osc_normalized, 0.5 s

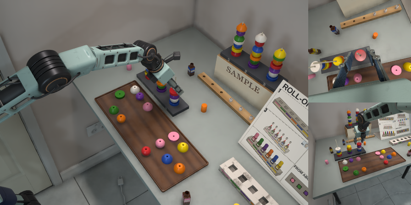R 830 -32 116, 49 -4 -87, -6 -100 1, 50. Camera 197 -749 1091, 39 53 -75, 80 -60 -1

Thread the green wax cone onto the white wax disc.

[-0.276, 0.138, 0.052, -0.001, -0.003, 0.028, 0.27]
